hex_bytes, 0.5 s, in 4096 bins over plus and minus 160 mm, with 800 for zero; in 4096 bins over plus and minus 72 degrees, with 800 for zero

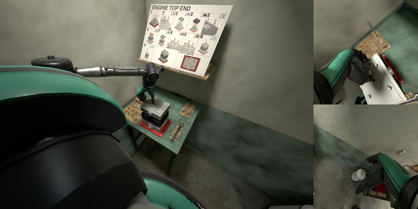R 577 148 -108, 0 100 0, 68 0 73, 96, tips 15 -12 123, 21 106 124, 4 106 125, -13 107 122, -28 104 102. L -50 444 466, 24 96 -15, 80 -28 -53, 50, tips 16 -16 124, 24 -81 126, 7 -81 125, -10 -43 56, -22 -41 51. Base. Head 43 45. Camera 641, 0 71 70, 100 1 0

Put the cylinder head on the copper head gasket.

8008008008008008000008008008008008008008008008008008008008008008008057ED832800800800A288117FA7FF800800800800800800800800800800800800800800800800800
